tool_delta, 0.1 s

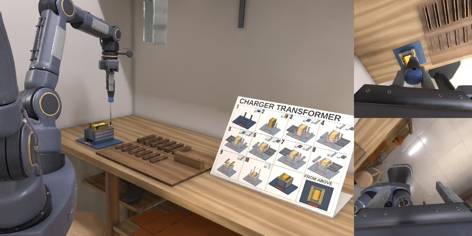R -40 12 615, 0 100 0, 20 0 -98, 110. L -280 247 1472, -3 100 -1, 40 0 -92, 31. Base. Camera 493, 1 25 97, 100 -3 0

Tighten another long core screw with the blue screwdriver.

R500500500500500500500 L500501499498500442491 B500500500
